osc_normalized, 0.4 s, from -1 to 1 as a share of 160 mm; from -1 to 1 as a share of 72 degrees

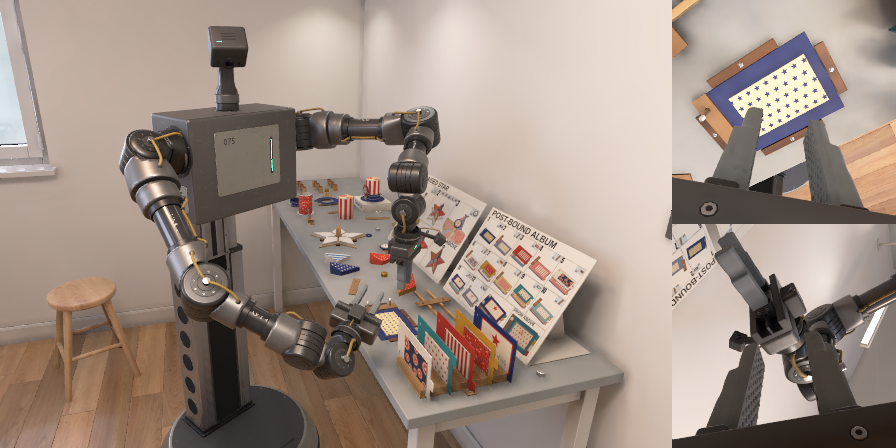R 538 32 169, -22 91 34, -92 -31 25, 32. L 528 185 141, -1 1 -100, 25 -97 -2, 32. Base. Camera 1176 -818 731, -63 70 -34, 74 67 1

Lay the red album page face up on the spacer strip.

[0.000, 0.000, 0.000, 0.000, 0.000, 0.000, 0.43, 0.651, -0.240, 0.035, 0.003, 0.002, -0.398, 0.42, 0.000, 0.000, 0.000]
